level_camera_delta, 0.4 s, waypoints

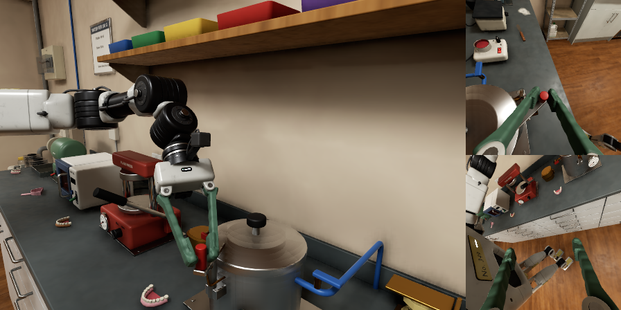R -475 84 178, 8 74 67, 70 44 -57, 124. L -47 247 401, 28 73 -63, -92 0 -40, 17. Camera 1358, 0 21 98, 100 -1 0

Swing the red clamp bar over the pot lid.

R497499501500500499500 L476500516501535501484
